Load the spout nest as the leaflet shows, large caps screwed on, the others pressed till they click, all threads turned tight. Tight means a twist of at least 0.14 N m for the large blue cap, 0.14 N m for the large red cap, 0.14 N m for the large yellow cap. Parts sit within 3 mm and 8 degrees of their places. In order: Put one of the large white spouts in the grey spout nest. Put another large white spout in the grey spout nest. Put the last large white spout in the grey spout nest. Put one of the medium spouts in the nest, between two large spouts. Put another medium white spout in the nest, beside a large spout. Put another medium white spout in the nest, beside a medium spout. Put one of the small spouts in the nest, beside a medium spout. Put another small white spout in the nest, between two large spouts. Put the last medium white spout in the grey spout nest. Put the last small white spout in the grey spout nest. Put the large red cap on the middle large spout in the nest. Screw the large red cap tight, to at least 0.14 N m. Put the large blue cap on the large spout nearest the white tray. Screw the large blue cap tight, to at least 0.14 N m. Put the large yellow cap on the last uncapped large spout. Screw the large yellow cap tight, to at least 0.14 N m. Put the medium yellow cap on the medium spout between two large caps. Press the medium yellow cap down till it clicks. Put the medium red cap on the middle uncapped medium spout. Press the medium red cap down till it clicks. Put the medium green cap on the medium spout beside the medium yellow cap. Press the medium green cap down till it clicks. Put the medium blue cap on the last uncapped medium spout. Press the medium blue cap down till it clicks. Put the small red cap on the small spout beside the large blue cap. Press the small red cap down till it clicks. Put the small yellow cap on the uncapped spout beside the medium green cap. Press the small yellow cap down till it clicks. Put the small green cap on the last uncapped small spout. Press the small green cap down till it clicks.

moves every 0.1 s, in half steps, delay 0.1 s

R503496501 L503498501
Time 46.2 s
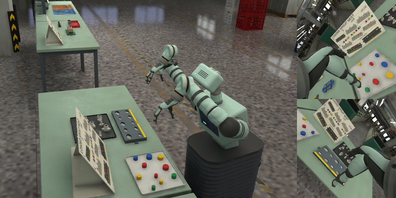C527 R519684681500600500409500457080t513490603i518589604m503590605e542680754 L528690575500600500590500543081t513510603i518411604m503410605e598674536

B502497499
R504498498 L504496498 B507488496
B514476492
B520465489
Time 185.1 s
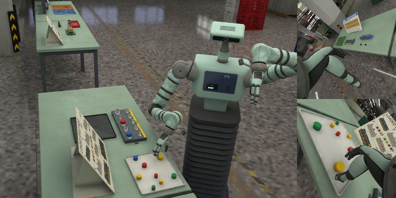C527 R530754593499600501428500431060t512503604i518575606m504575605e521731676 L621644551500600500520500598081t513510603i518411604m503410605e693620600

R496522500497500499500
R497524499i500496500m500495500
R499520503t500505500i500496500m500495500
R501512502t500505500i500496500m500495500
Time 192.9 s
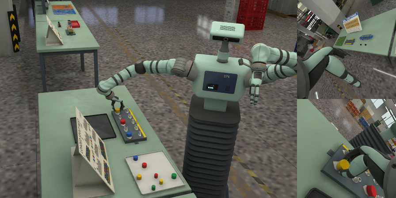C527 R458753711500600501600500506027t511518604i519557605m503557604e496682732 L621644552500600500520500598081t513510603i518411604m503410605e693620600

R503502501498612501500e531516539
R503502501498612501500e550536553
R503502501498612501500t504516497e566548559
R503502503498614501500e578546563
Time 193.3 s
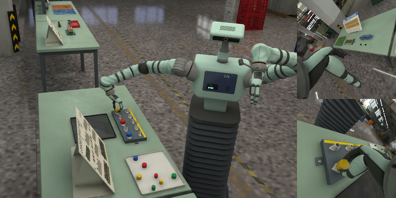C527 R458753711500600501570501428027t512518604i519558605m503557604e506687743 L621644551500600500520500598081t513510603i518411604m503410605e693620600

R503502503498614501500
R502502504498604501500
R502500504498564501500
R502500504498522501500
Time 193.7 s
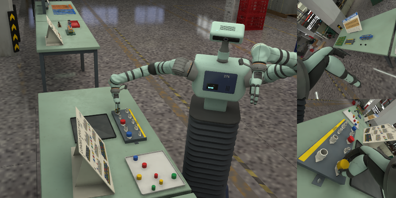C527 R458753711501600500506500400027t513518604i519558605m503558605e520691753 L621644552500600500520500598081t513510603i518411604m503410605e693620600

R501502502
hold
hold
Rt502512498i499492499m500496499
Rt500504500i500497500m500499500
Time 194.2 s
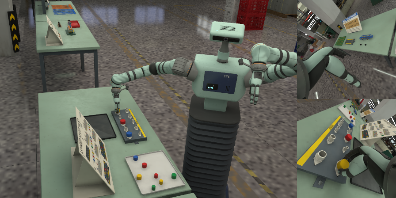C527 R458753711500600500504500400027t513518604i519558605m503558605e521691753 L621644551500600500520500598081t513510603i518411604m503410605e693620600

Rt500499500i500501500m500501500
R503500503501492502500t500499500m500501500
R503500503501454502500t500498500i500502500m500502500
R503496503500412500500t500498500i500502500m500502500
R501494502500394500500t500495500i500505500m500506500
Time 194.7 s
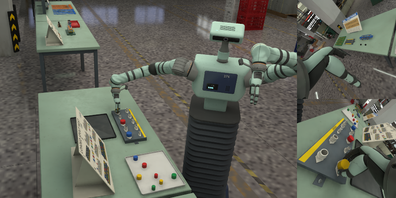C527 R459754711500600500528500404031t513516604i519560605m503560605e514691749 L621644552500600500520500598081t513510603i518411604m503410605e693620600

R500494500501390502500t500496500i499505500m500506500
R500494500501390502500i499504500
R501492502502390499500t500499500
R501494502502390499500
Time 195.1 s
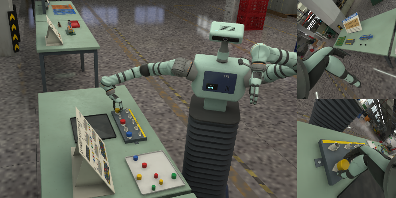C527 R458753711500600499590500456041t513512604i518565605m503566605e501688736 L621644551500600500520500598081t513510603i518411604m503410605e693620600

R501496502503390501500i500501500
R501496502503390501500e483488481
R501496502502398499500e491480493
R503494501500438500500
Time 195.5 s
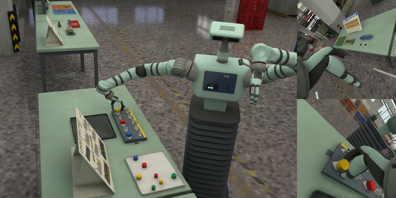C527 R458753711500600500593500537041t513512604i518566605m503566605e497686732 L621644551500600500520500598081t513510603i518411604m503410605e693620600

R503496501500480500500
hold
hold
hold
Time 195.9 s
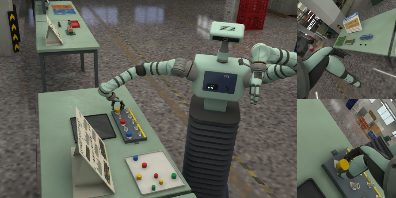C527 R458753711500600500585500553041t513512604i518566605m503566605e497686732 L621644552500600500520500598081t513510603i518411604m503410605e693620600

hold
R502494499t500505500i500495500m500495500
hold
Rt500505500i500495500
Rt500505500i500495500m500495500
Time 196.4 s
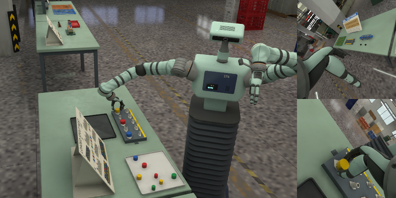C527 R458753711500600500585500553035t513515605i518563605m503563605e497685732 L621644551500600500520500598081t513510603i518411604m503410605e693620600

Rt500504500i500495500
Rt500501500i500499500m500495500
Rt500499500m500495500
R503498501498506501500t500506499i500495499m501499500
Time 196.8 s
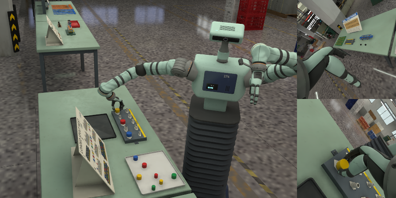C527 R458753711500600500585500553029t513517605i518560606m503558605e497685732 L621644551500600500520500598081t513510603i518411604m503410605e693620600

R503500501498544501500t501513497i500491498m501499499
R503500501500584500500t501514497m500499499
R501500502500600500500t502513497i499492498m500497498
R501502502500604500500t502514497i499491498m500496499
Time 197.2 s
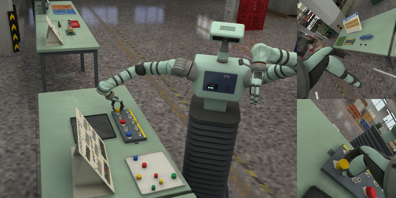C527 R458753711500600500599500512027t512519604i518559605m503559605e497684732 L621644551500600500520500598081t513510603i518411604m503410605e693620600

R503502501500604500500t503515496i499489497m500495498
R503500501498604501500t503516496e542518548
R503500501498604501500e558532556
R503502501500604500500m500496499e570536558
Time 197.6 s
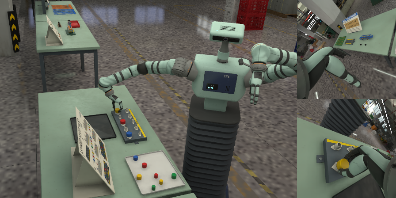C527 R458753711500600500578500437026t512519604i518559605m503558604e505687742 L621644551500600500520500598081t513510603i518411604m503410605e693620600

R503500503500604500500
R503500503499604503500
R501502502499604503500
R503500501498604501500e585520542
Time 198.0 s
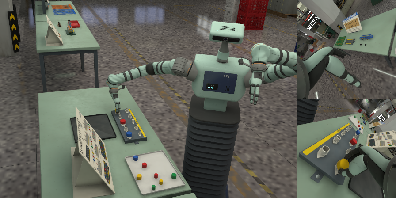C527 R458754711500600501508501400026t512519604i518559605m503558604e522690754 L621644552500600500520500598081t513510603i518411604m503410605e693620600

R503500501499604503500e590542527
R503500501499596503500e583554511
R503500501499560503500e552542500
R503500501499520503500
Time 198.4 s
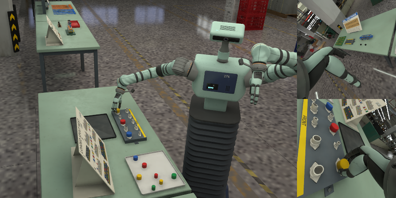C527 R458754711501600500440500420026t512519604i518559605m503558605e537699757 L621644552500600500520500598081t513510603i518411604m503410605e693620600

hold
hold
Rt502512497i499492498m500497499
Rt501504500i500497500m500499500
Rt500499500i500501500m500501500
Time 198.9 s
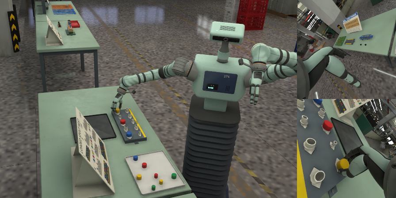C527 R458754711500600499436500423027t512519604i518559605m503558605e538699757 L621644552500600500520500598081t513510603i518411604m503410605e693620600

R503498501502492499500t500499500i500501500m500501500
R503498501502456499500t500498500i500502500m500502500
R501498502503418501500t500498500i500502500m500503500e448496480
R500494500500402500500t500495500i500505500m500506500
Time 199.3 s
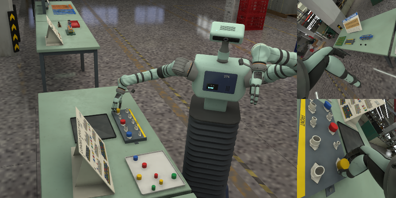C527 R458754711500600501464501407032t512517604i518562605m503560605e532699755 L621644552500600500520500598081t513510603i518411604m503410605e693620600

R502494499500398500500
R502494499500398500500t501497500
R502494499500398500500
R503496501502396499500m501501500
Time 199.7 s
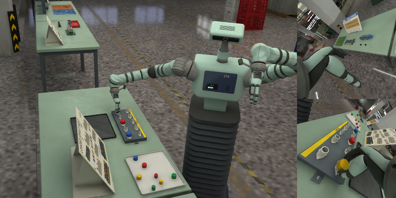C527 R458753711499600499541499409040t512513604i518566605m503565605e515695747 L621644552500600500520500598081t513510603i518411604m503410605e693620600

R503496501503398501500
R501496502503398501500
R501496502502398499500
R503496501503398501500
